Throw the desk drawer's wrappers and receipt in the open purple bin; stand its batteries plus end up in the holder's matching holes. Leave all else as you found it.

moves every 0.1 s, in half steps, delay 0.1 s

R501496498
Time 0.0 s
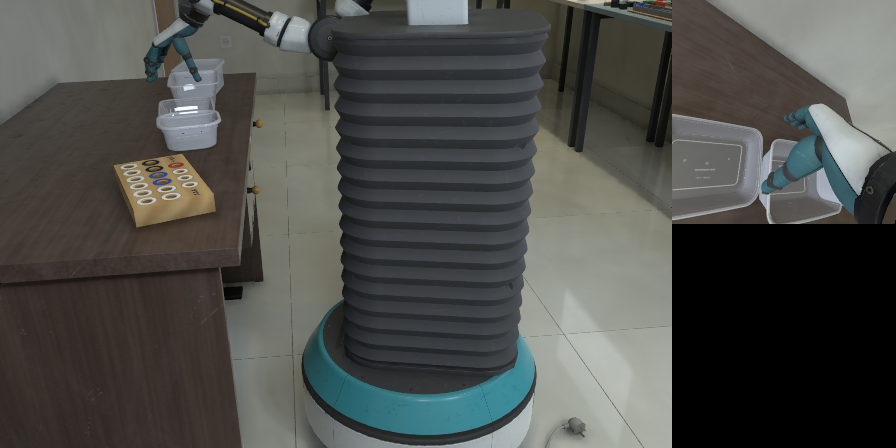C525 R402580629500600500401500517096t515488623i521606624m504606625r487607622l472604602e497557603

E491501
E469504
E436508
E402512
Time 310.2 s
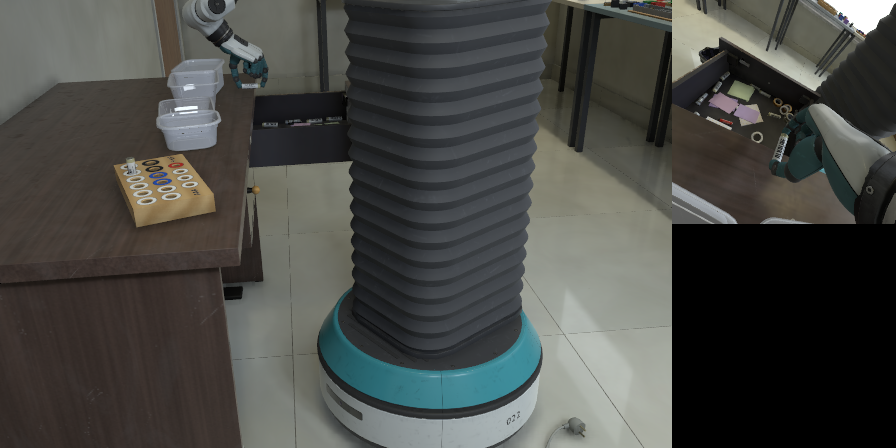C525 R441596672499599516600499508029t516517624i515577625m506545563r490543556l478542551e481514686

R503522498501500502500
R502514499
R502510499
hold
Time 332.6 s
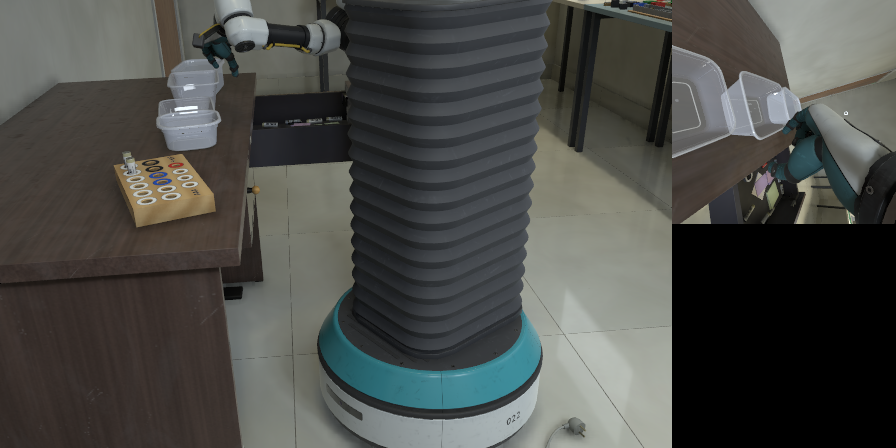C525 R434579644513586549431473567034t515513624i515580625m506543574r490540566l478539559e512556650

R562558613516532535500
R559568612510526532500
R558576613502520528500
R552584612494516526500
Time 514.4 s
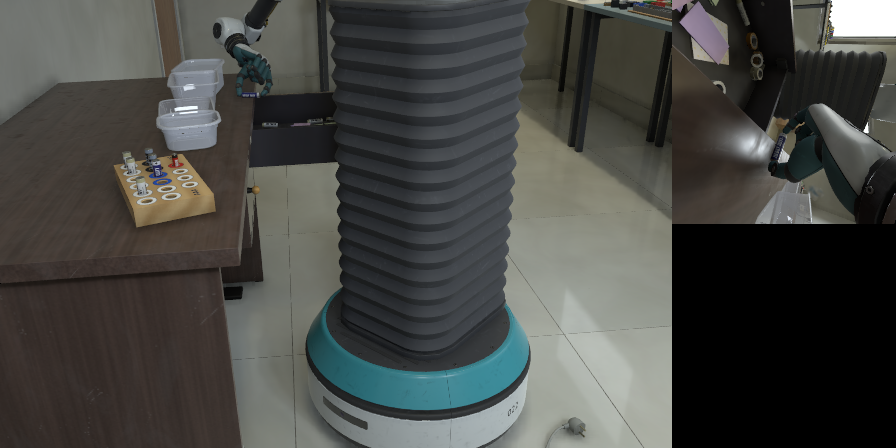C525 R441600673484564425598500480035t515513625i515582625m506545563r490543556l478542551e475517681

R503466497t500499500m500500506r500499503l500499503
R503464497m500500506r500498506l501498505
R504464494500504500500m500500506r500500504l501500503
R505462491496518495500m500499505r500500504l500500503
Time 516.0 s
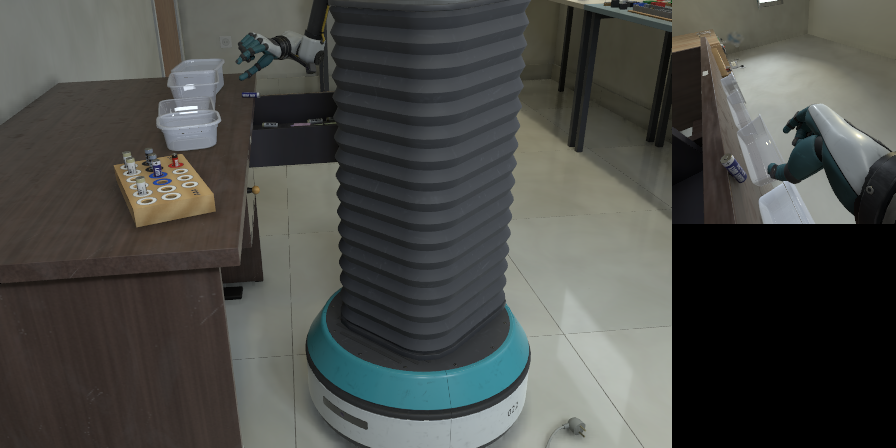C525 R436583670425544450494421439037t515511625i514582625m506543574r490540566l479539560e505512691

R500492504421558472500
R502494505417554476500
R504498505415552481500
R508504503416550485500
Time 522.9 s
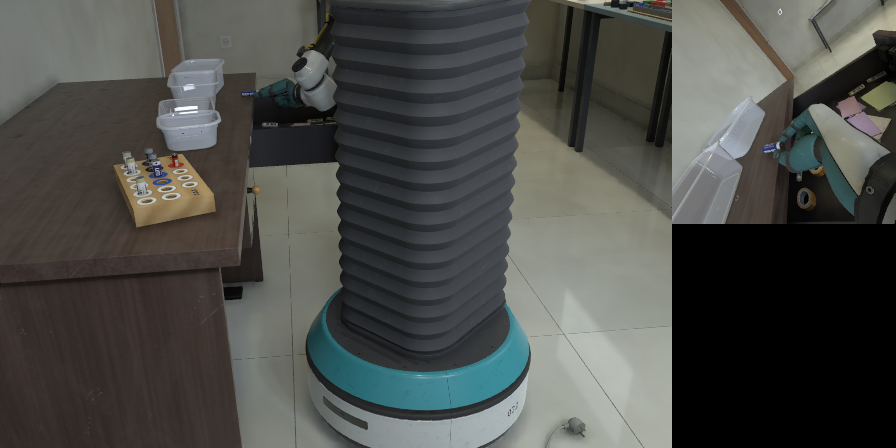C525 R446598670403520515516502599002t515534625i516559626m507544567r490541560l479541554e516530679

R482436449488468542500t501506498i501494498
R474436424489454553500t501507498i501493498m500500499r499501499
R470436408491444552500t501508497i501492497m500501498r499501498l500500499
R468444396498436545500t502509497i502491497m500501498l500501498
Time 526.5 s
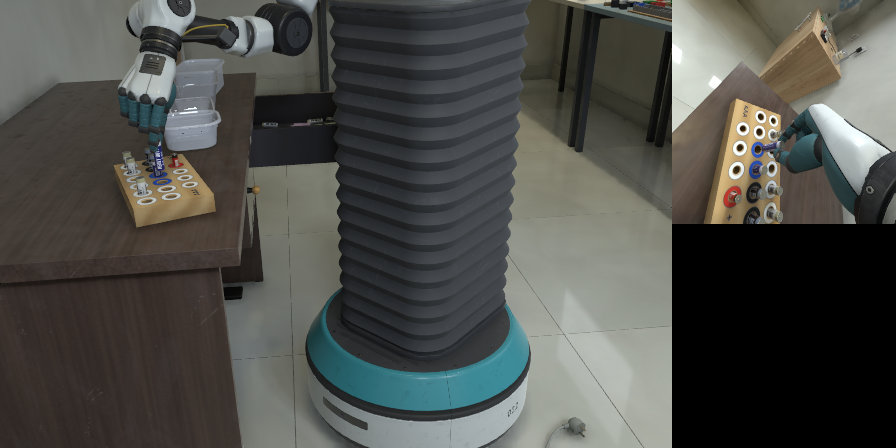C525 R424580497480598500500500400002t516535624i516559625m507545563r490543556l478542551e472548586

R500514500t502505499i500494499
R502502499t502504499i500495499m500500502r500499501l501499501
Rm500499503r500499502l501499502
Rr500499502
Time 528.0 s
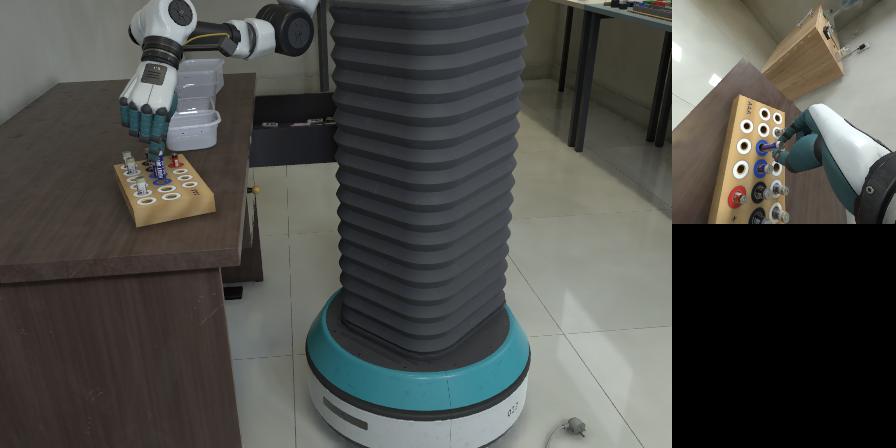C525 R424582498480598500500500400003t517534624i516559626m507544566r490542559l478540554e473549587

hold
R504496500
hold
hold
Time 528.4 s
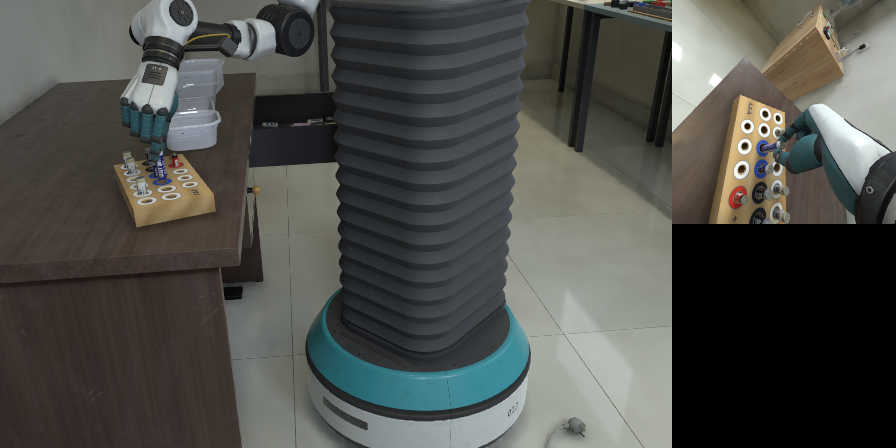C525 R425583498480598500500500400002t515534624i516559626m507544567r490542559l478540554e473549587

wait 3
R502498499
R501500497
R501502497
R502504499
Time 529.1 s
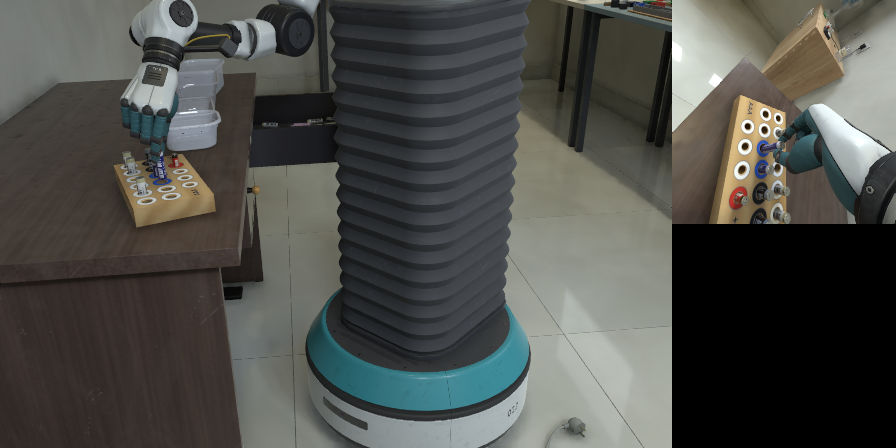C525 R424583497480598500500500400002t515534624i516559626m507544567r490542559l478540554e473549586

R503504501
R503506501
hold
hold
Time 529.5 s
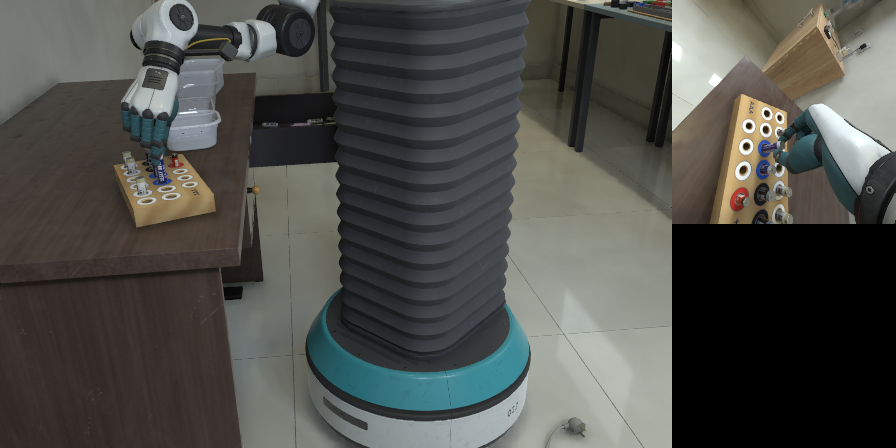C525 R424584497479598500500500400002t515534624i516559626m507544567r490542559l478540554e473549587

Rt501505499i501493498
Rt501506499i501492497
Rt501507499i501491497m500500499r500500499l500501499
Rt501509498m500501498r500500498l500501498
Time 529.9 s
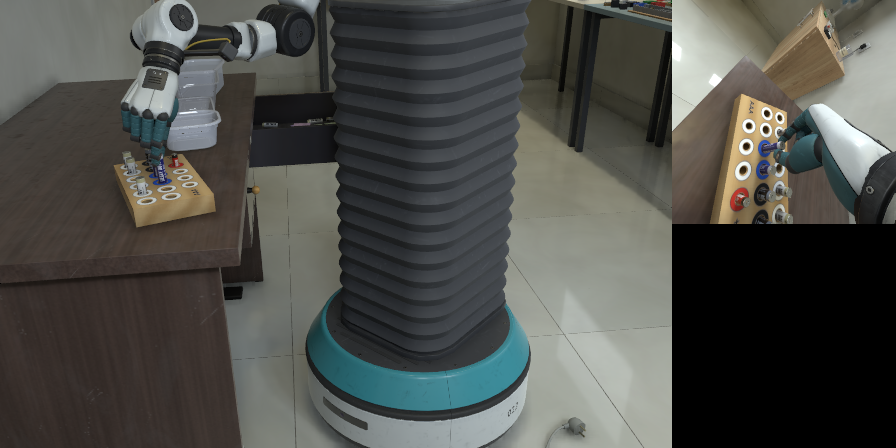C525 R424584497479598500500500400002t515534624i516558625m507544566r490542559l478541553e473549587

Rt502511497i502490497m500500497r500501498
R503496501t502512496i502489496m500501498r500501498
R503490501m500500498l500501499
R503486501t502511497
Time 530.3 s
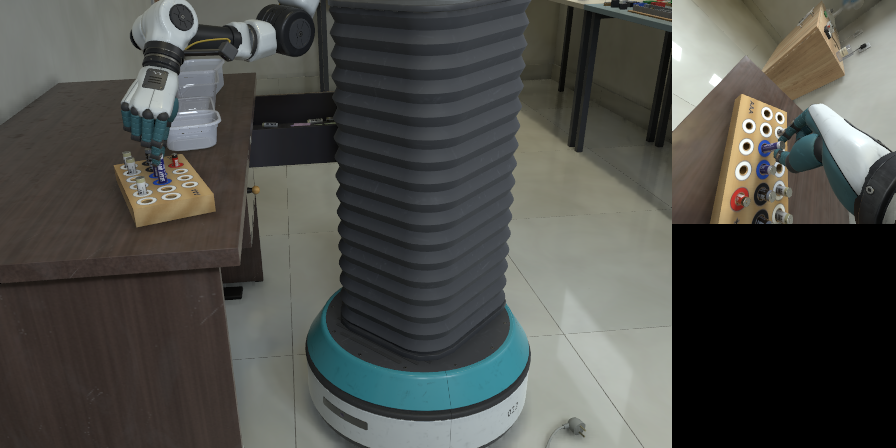C525 R425584498480598500500500400002t515535624i516558625m507545563r490543556l478542551e473549587

R502484499t502507498i501492497
R502486499t501504499i500495499m500500501l501499501
Rm500500502r500499501
Rm500500503r500499502l501499502
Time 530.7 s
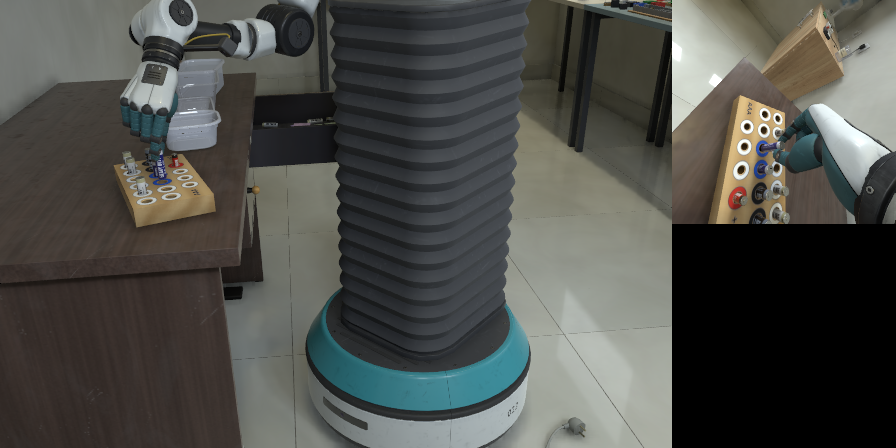C525 R425582497479598500500500400003t515534624i516559626m507545564r490542557l478541552e473549586

hold
hold
R501498497
R498500496
hold
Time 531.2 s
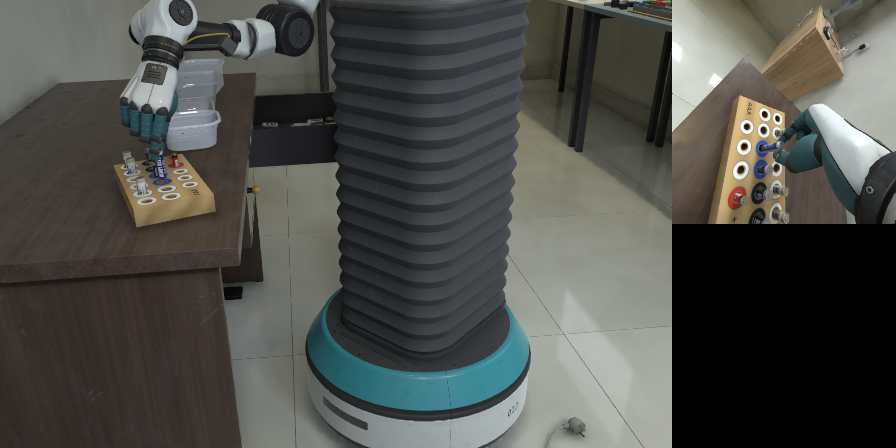C525 R424583497480598500500500400003t515534624i516559626m507545566r490542558l479541553e473548586

R502500499
hold
hold
hold
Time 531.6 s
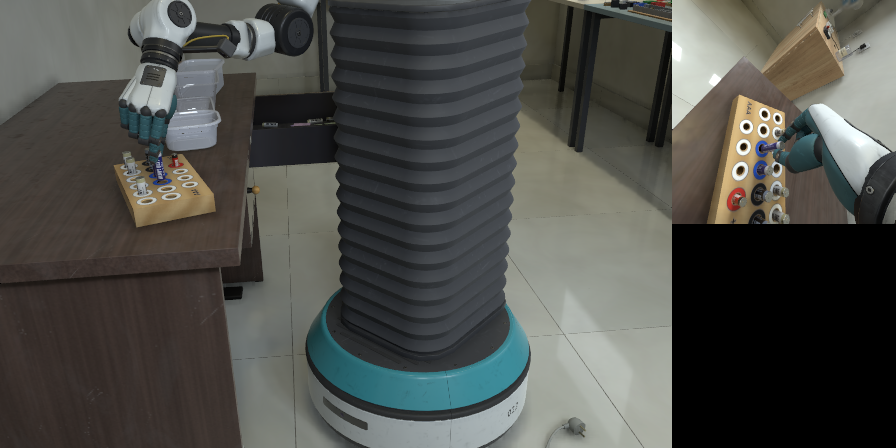C525 R424583497480598500500500400003t515534624i516559626m507545566r490542558l479541553e473548586

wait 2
R502498499
R502500499
R502502499
R503502501
R503506501
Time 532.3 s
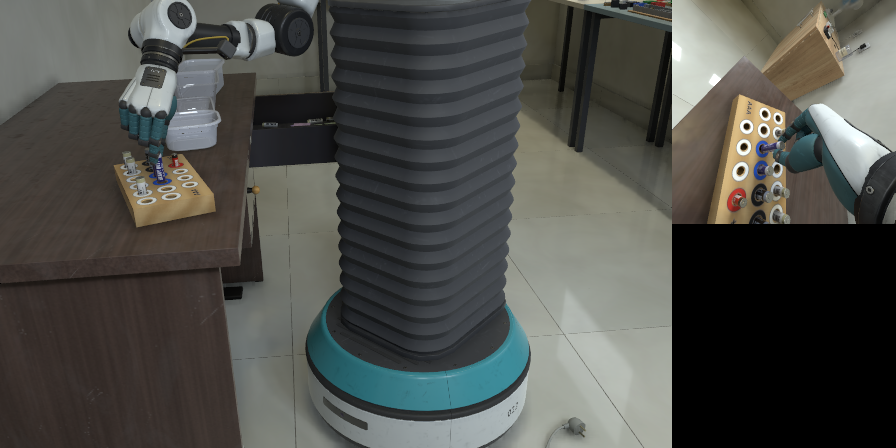C525 R424584497480598500500500400003t515534624i516559626m507545566r490542558l479541553e473549586

R503506501
R503504501
hold
hold
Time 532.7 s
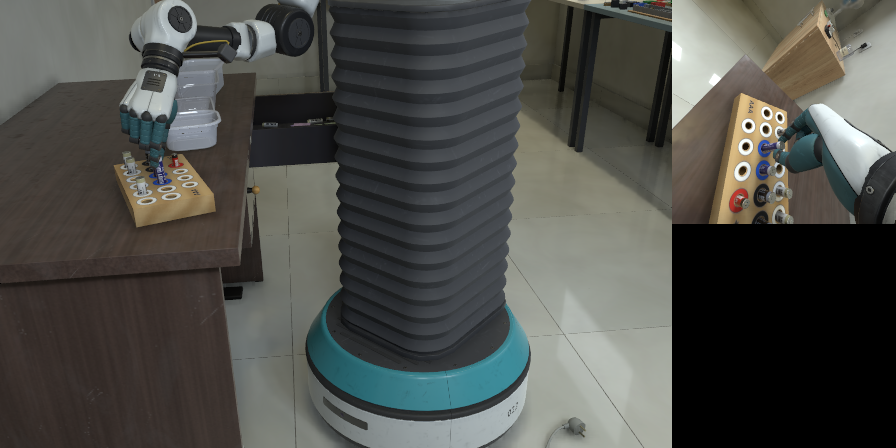C525 R424585497480598500500500400003t515534624i516559626m507545566r490542558l479541553e473549586

hold
R502502499
R503508501
R503512501
R503512501
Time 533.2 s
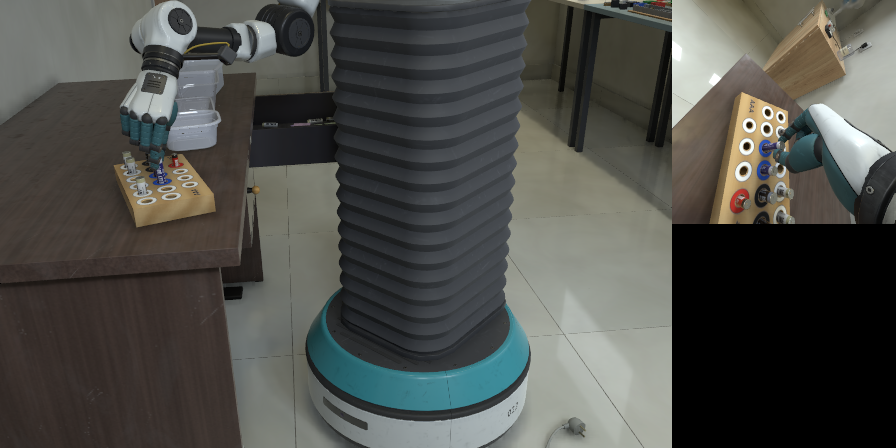C525 R424587497479598500500500400003t515534624i516559626m507545566r490542558l479541553e473549587

R503510501
R504506500
hold
hold
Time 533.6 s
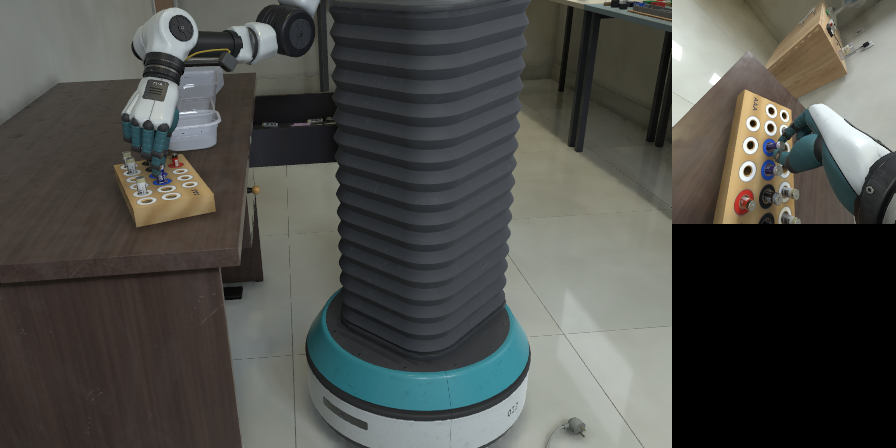C525 R424589497480598500500500400003t515534624i516559626m507545566r490542558l479541553e474549587

hold
Rt500502499i500497499
R503494501t500501500i500499500
R503490501t500498500i500502500
R503484501t500496500i499504500
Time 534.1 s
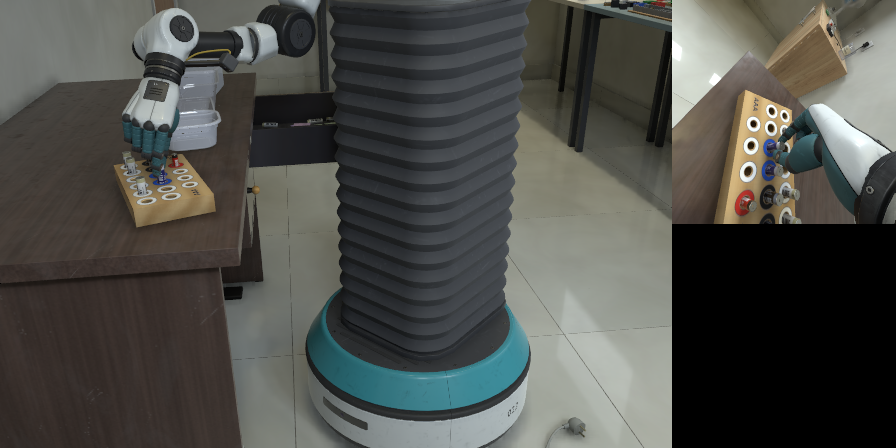C525 R424588497480598500500500400005t515533625i516560626m507545566r490542558l479541553e474549587

R502476499t500496500i499505500
R502468499t500498500m500500502r500499502l500499501
R500464500
R501464502i500500499m499501503l500500502
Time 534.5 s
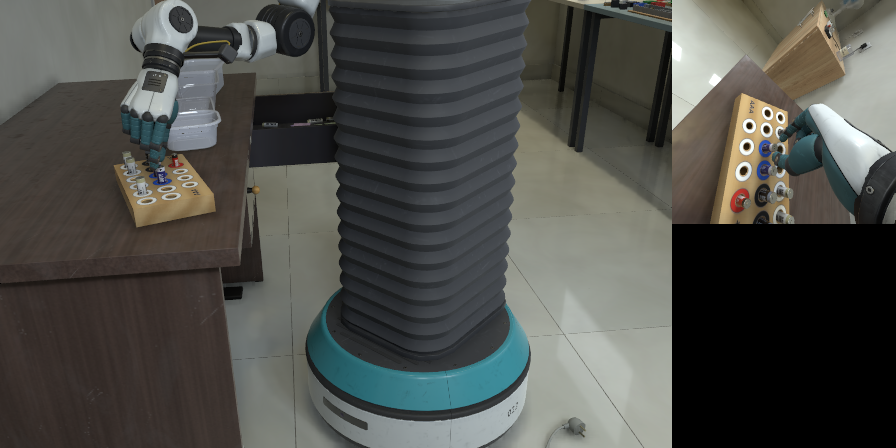C525 R424583497479598500500500400010t515529624i515565626m507545568r490541560l478540554e473549586

R503476501m499500502r500500502l500500502
Rm500500502
Rm500500502r500500502l500500502
Rm500500502r500500502
Rm500500502l500500502
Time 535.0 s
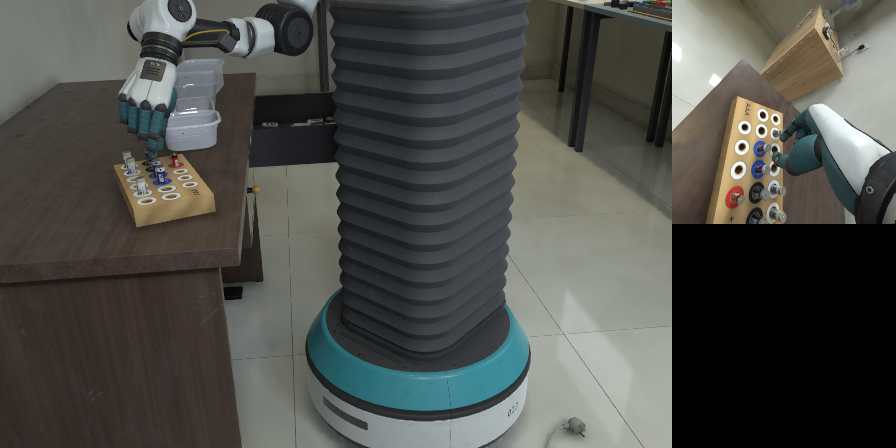C525 R424581497480598500500500400010t515529624i515564625m506545571r490541563l478540557e473548586

R502482499t500505500i501496500m500499504r500499503l501499503
R501458497m500499503
R510450522504494498500t500505500i500496500
R529470564511482491500t500504500i500496500
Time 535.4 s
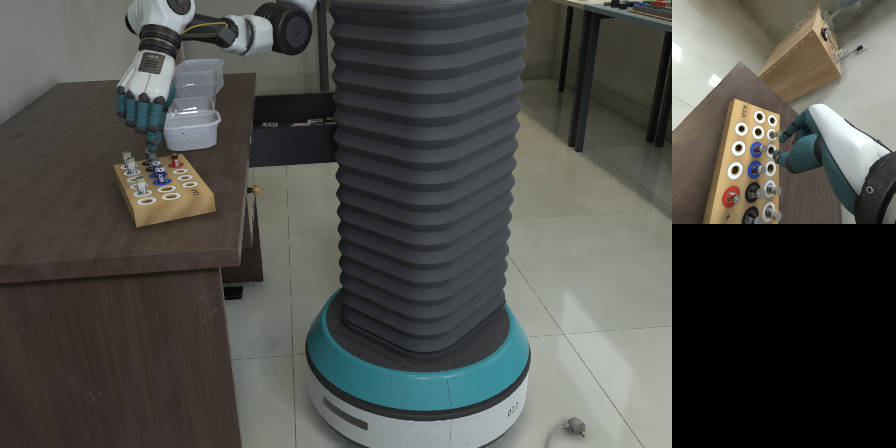C525 R425575499480598501502501400002t515535625i516560625m506544574r490540566l479539560e471548586

R546502607519470485500t500501500i500499500
R555520627523464483500t500506498i501495498m500500499r500500499l500500499
R556532635524460485500t500501500i500498500m499500500r500500501l500500499
R559536636524458485500t500503499i500498499r499500500
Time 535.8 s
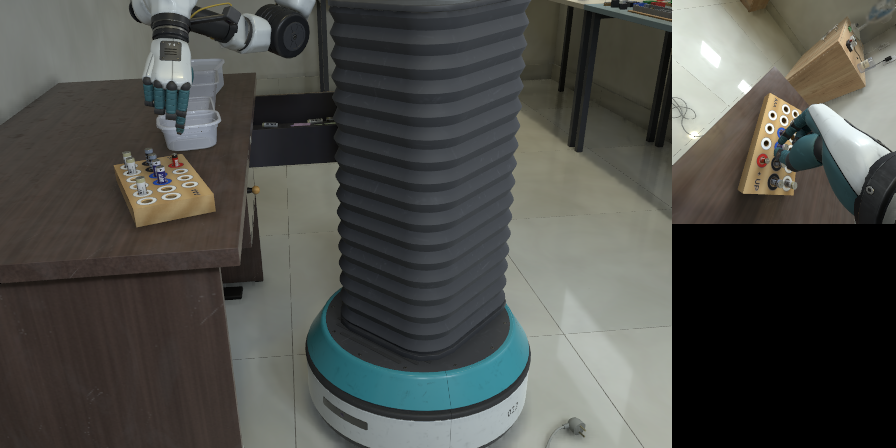C525 R434578520488599510523513403000t515538624i516556624m506544574r490540565l479539559e470551600

R557536637524458485500t501506498i501495498m500500498r500500498l500500498
R556536635525458487500t501510497i502491497m501500497r500500497l501500497
R553536638525456487500i501493498m501500497r500500497
R552536639523456488500t500503499i500498499m500500497r500500497l501501497
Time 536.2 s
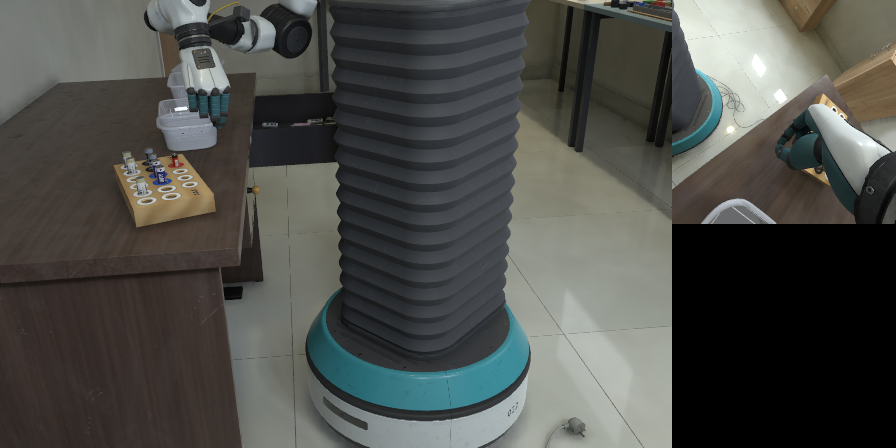C525 R444585547492597522550524417000t516542623i517553624m507544571r490540563l479539556e471553618

R547532639523456488500t499495502i499505502m500500503r500500503l500500503
R543534641524454489500t499500500i500501500m500500502r500500503l500500503
R540532642526452489500t500501500m499500500r500501501l500500501
R538534643526452489500t500498501i500501501m500500502r500500501l500500502
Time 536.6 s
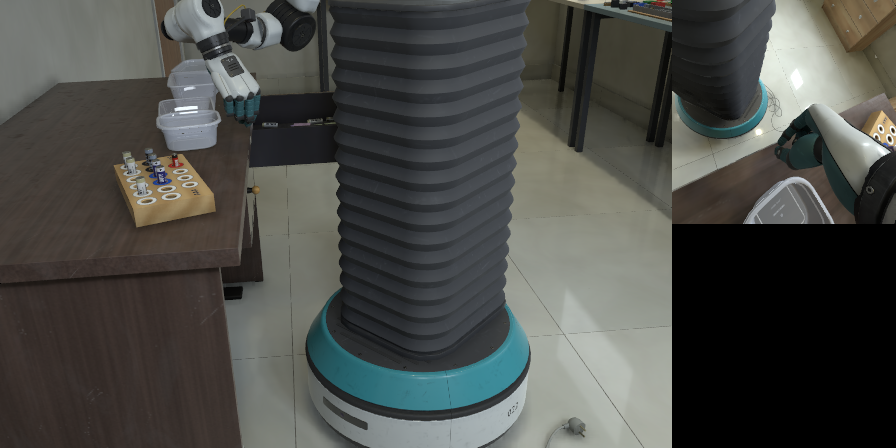C525 R453593578489593535577531444000t515541624i517554624m506544572r490540564l479539558e473551636

R536532644525452487500t500497501m500500502
R532532644523452488500
R525530642523452488500
R521532644523452488500
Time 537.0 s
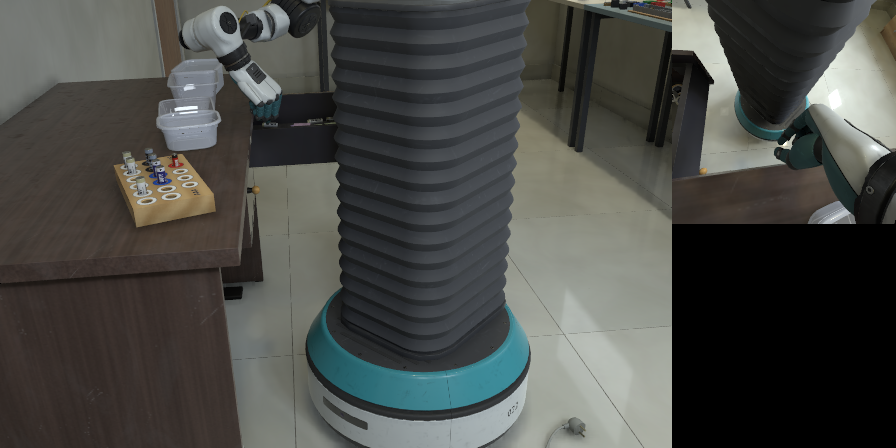C525 R458598603484589544591530472000t515538625i516557626m506544574r490540566l479539560e476545654

R516532642523452488500
R511532642522450486500
R508530644521450484500
R506530644519450483500
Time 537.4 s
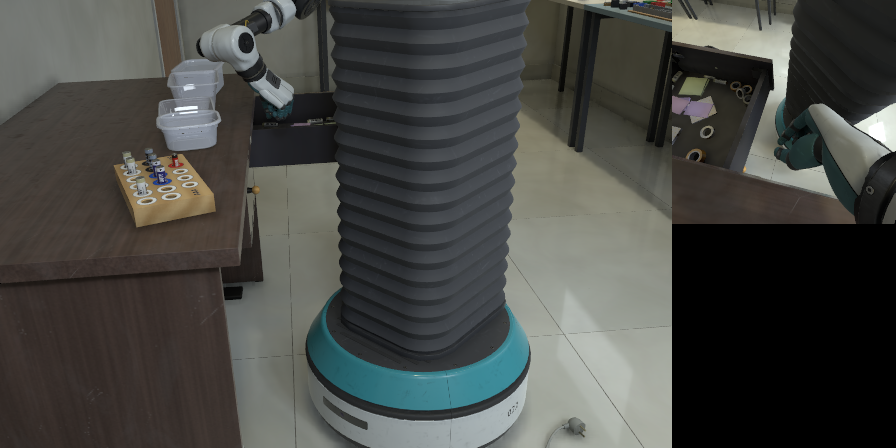C525 R460605632477584550597523508000t515538625i516557626m506544574r490540566l479539560e478536667

R503532643516452482500
R501536644513450481500
R499538643511452480500
R495540640506454480500
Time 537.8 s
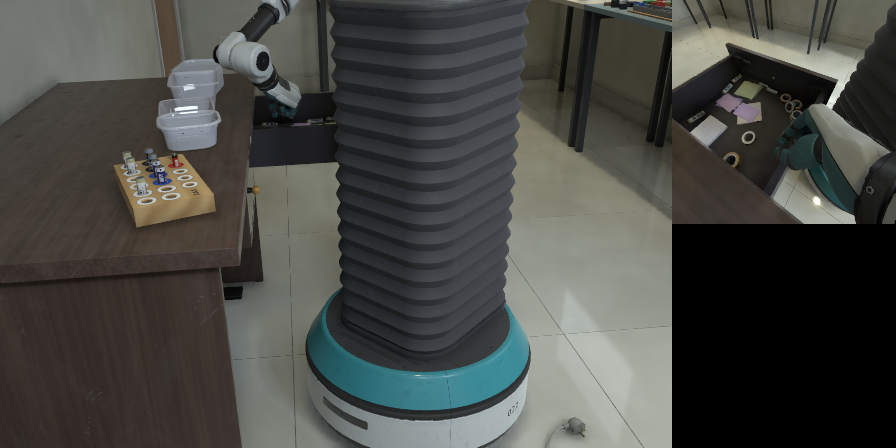C525 R460613664470583548590507544000t515538625i516557626m506544574r490540566l479539560e479525677

R491540642504456480500
R489540641501458482500
R487538642496458482500
R483536643493456484500
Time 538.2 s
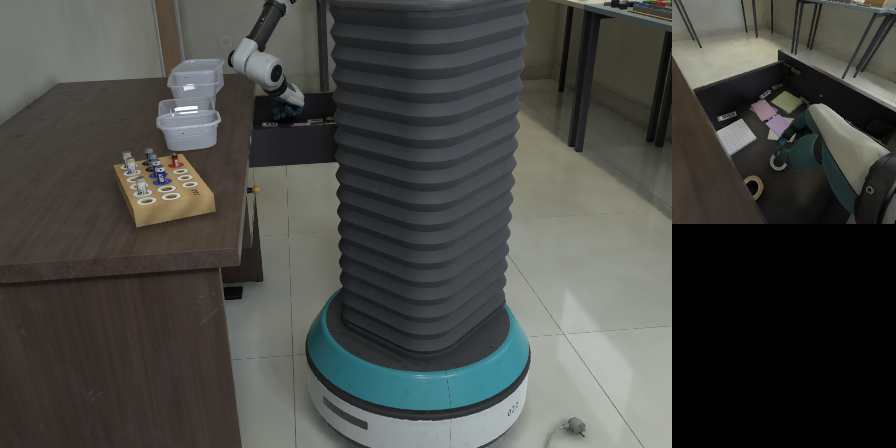C525 R458621688468586540576498565000t515538625i516557626m506544574r490540566l479539560e481517683

R483530643491454484500
R485524636487452486500
R487514618487456486500
R489506597489460490500
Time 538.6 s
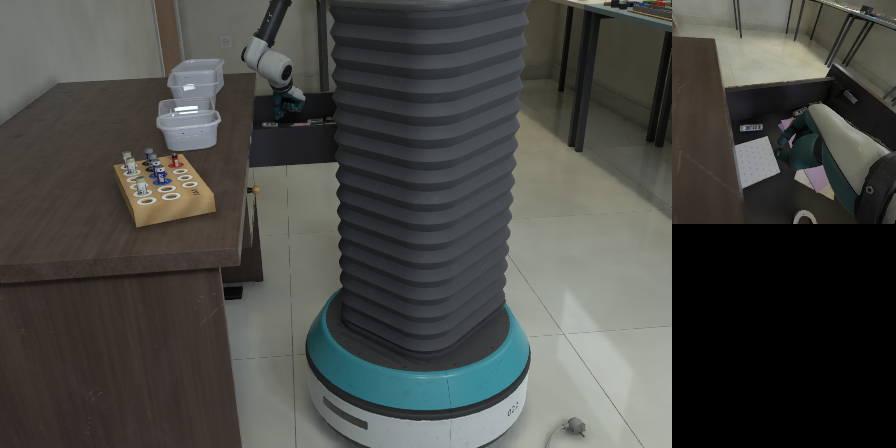C525 R454627717468592521549497587000t515538625i516557626m506544574r490540566l479539560e482511687

R490500575490466493500
R494496551494474496500
R496494530497482497500
hold
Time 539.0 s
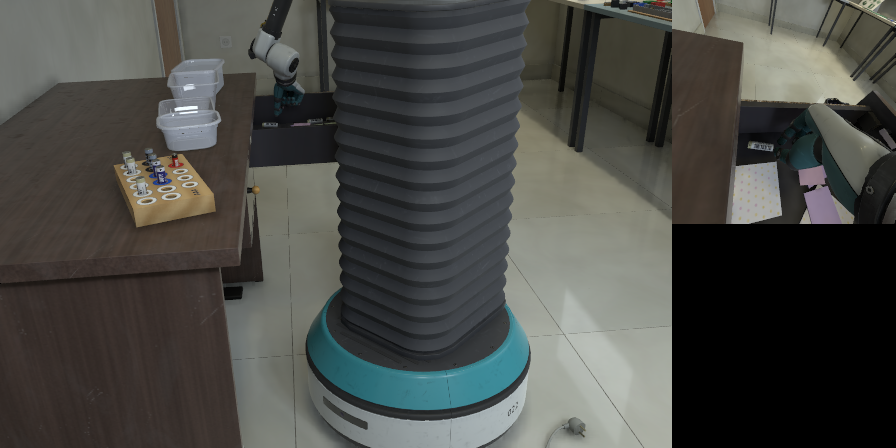C525 R453627726468594513535499594000t515538625i516557626m506544574r490540566l479539560e483508688

hold
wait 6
R501496497
R500496496
hold
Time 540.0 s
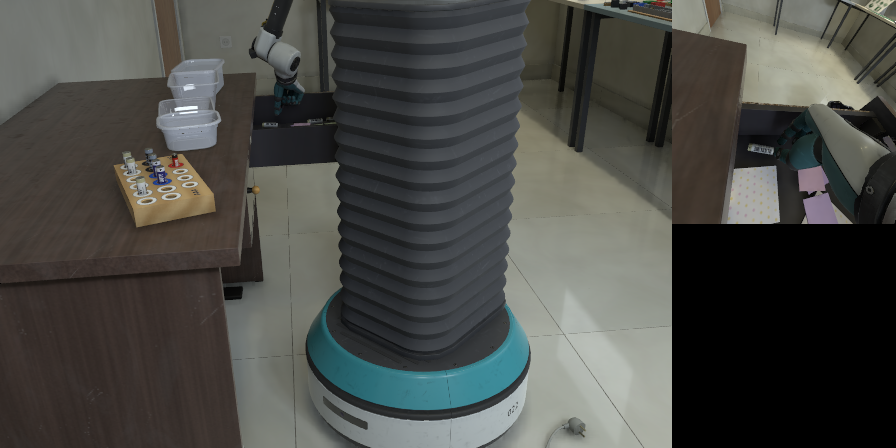C525 R453627726468594512534500594000t515538625i516557626m506544574r490540566l479539560e483508688

hold
hold
R483504501498500501500
R468512506
R464520507
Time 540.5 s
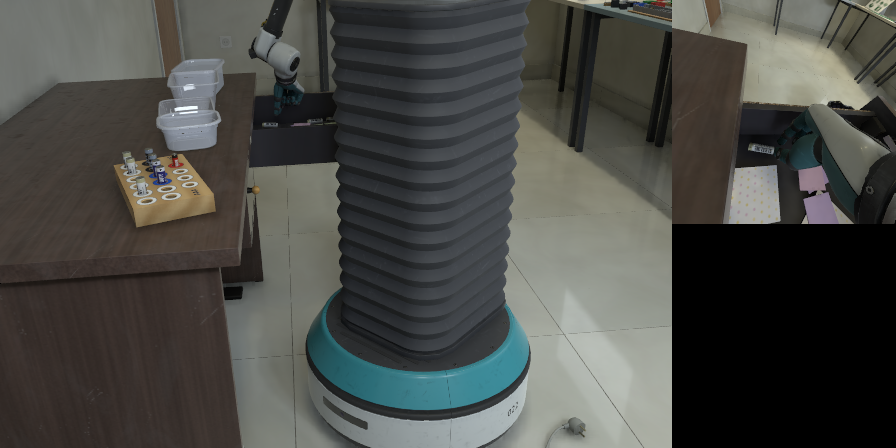C525 R450629727468594511534500594000t515538625i516557626m506544574r490540566l479539560e483510687

R470524507
R480524505
R489522500
R497518497
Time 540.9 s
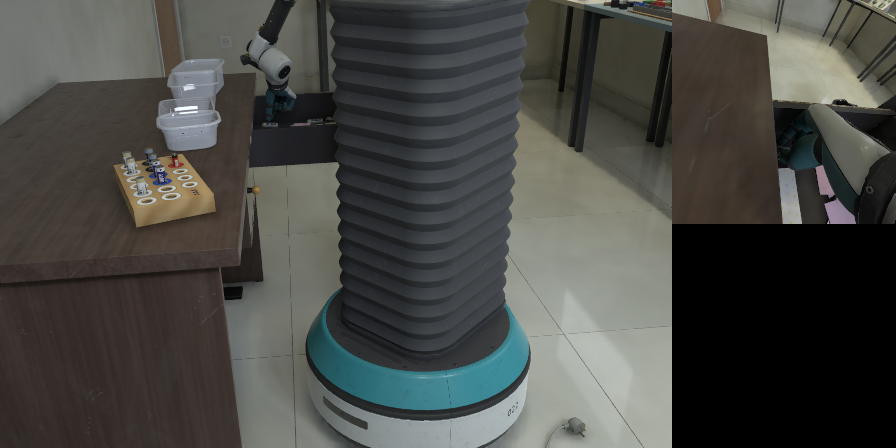C525 R446634728468594511534501594000t515538625i516557626m506544574r490540566l479539560e483518684

R500512496
R505504496
R511502495i499500500
R519500494
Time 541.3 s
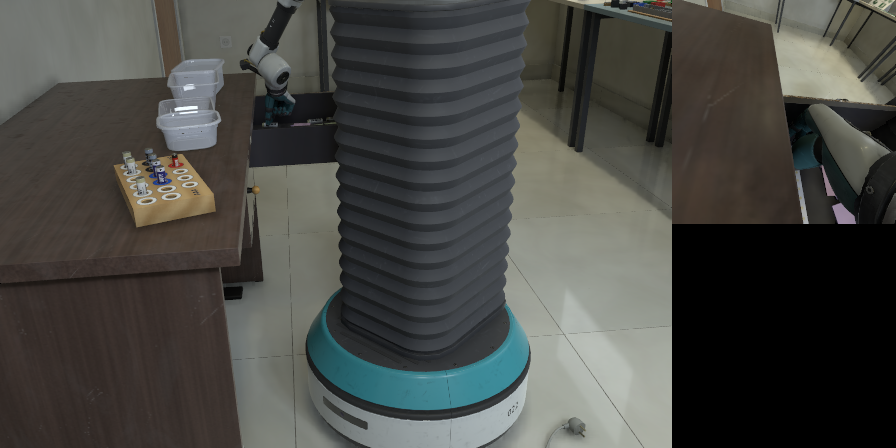C525 R446636728468594512534500594000t515537625i517556626m506544574r490540566l479539560e484520682

R523500492
R522498495
R517498494
R511494495t499501499
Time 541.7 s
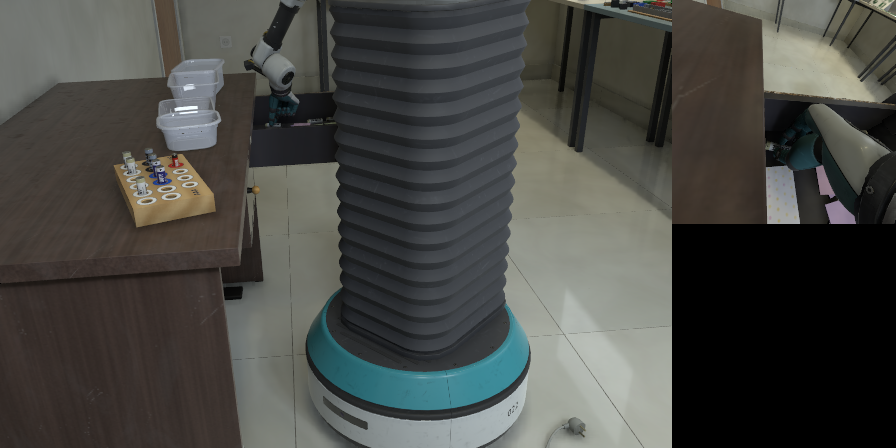C525 R449636727468594511534500594000t516536625i516557626m506544574r490540566l479539560e486519684

R506488495i500499499
R501478497t499502499
R501470497i500498499
R501464497i500500501
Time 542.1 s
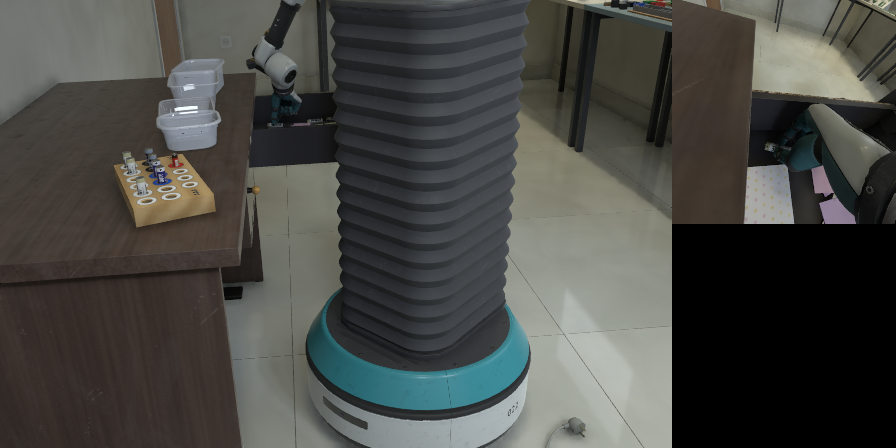C525 R450634727468594511534500594000t515537624i516556625m506544574r490540566l479539560e485516685

R501464497t500500501
R501474497
R501486497
R501494497
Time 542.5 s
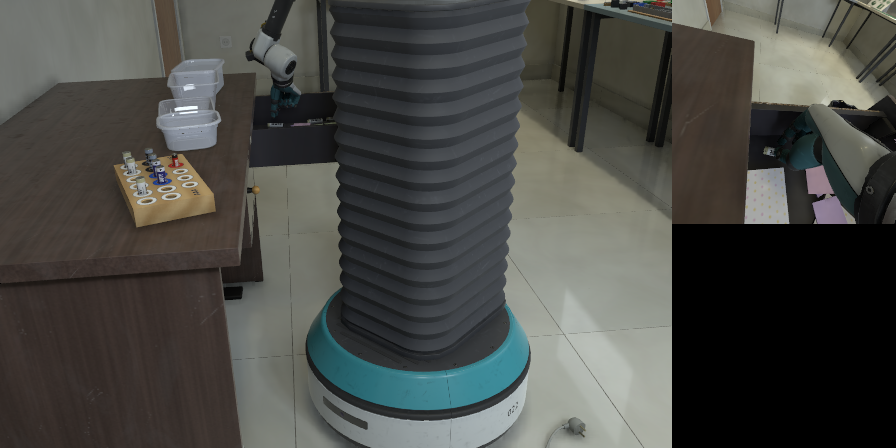C525 R450629727468594511534501594000t515537625i516556626m506544574r490540566l479539560e483511687

hold
hold
R505494496495514502500t500489499i499510499
R507492492490532507500t500478499i499522499
R511490491483552512500t500475500i499525500
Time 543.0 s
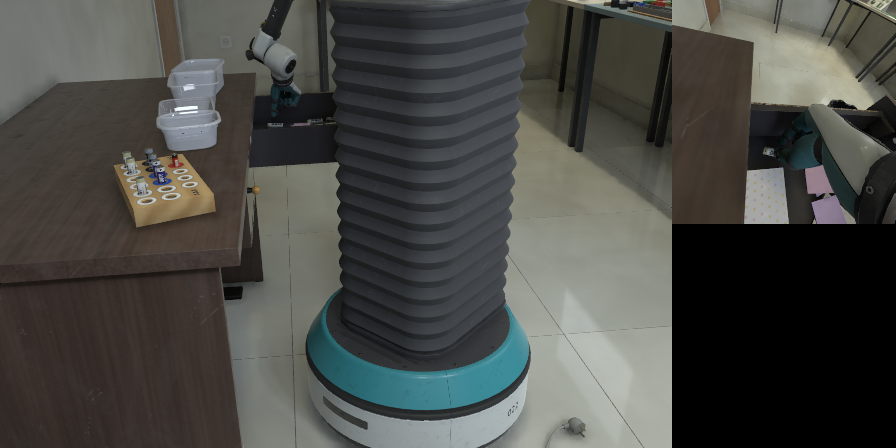C525 R451629727467594511543504590012t515528624i515566625m506544574r490540566l479539560e483510687

R514488487481568515500
R516488486477578517500
R513488485474584520500
R509488487472586521500
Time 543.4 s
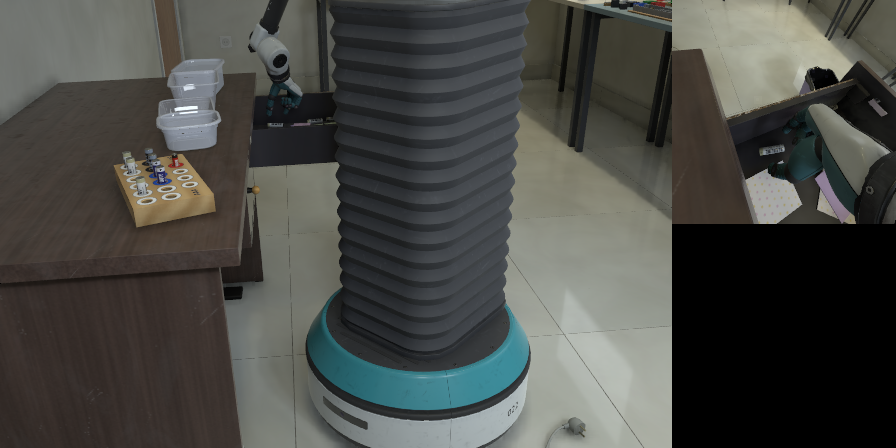C525 R453628725463592515575520564038t515511625i515583626m506544574r490540566l479539560e481507688

R506488484473586523500
R503488483471586524500
R502490484472584526500
R500492485471584528500
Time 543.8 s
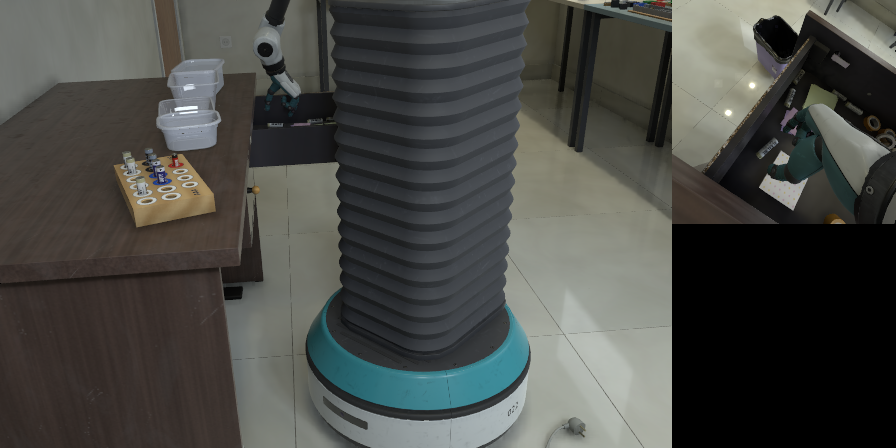C525 R454626723460589521591540508038t515510625i515583626m506544574r490540566l479539560e484506690

R502494484469586529500
R499494483467586530500
R500496485466586531500
R500496485466582533500
